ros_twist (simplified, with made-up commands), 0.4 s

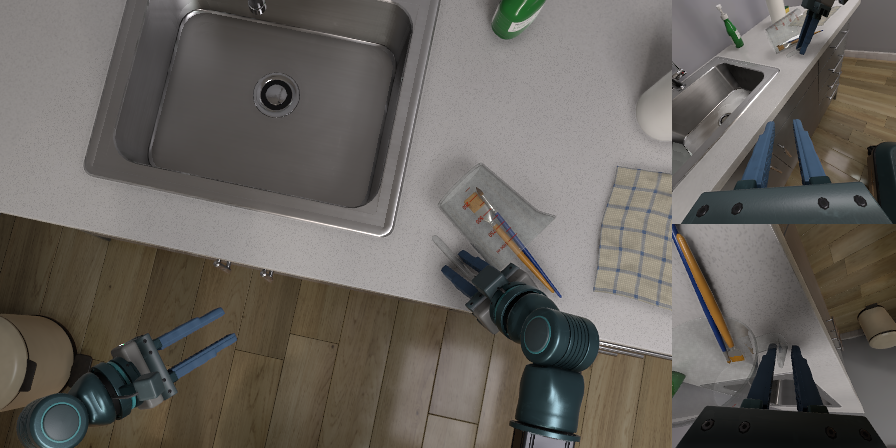R 668 -260 790, 46 29 -84, -59 81 -4, 21. L 614 69 853, 38 -73 -57, -92 -34 -18, 26. Camera 588 -87 1869, 14 -1 -99, -10 -99 -1

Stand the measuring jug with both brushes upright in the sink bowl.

right_twist: {linear: {x: 0.000, y: 0.000, z: 0.000}, angular: {x: 0.00, y: 0.00, z: 0.00}}
right_gripper: {position: 0.000}
left_twist: {linear: {x: 0.000, y: 0.000, z: 0.000}, angular: {x: 0.00, y: 0.00, z: 0.00}}
left_gripper: {position: 0.026}
